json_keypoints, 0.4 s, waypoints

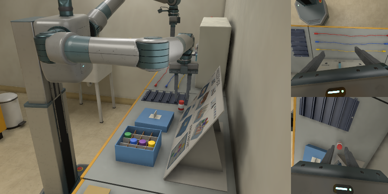R 603 -69 86, 0 -1 -100, 100 0 0, 42. L 561 448 242, 0 0 -100, 0 100 0, 128. Base. Camera 520 -1123 539, -8 91 -40, 100 8 -1
{"right": {"points": [603.4, -68.3, 205.6, 572.1, -69.2, 85.7, 634.4, -69.3, 85.6]}, "left": {"points": [560.7, 447.9, 362.3, 560.5, 521.8, 242.2, 560.6, 373.8, 242.4]}, "base": [0.0, 0.0, 0.000]}

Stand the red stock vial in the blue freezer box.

{"right": {"points": [602.9, -68.4, 203.1, 572.2, -68.9, 83.0, 634.5, -69.0, 83.2]}, "left": {"points": [560.7, 448.0, 362.1, 560.4, 521.9, 242.1, 560.5, 373.9, 242.2]}, "base": [0.0, -0.1, 0.000]}
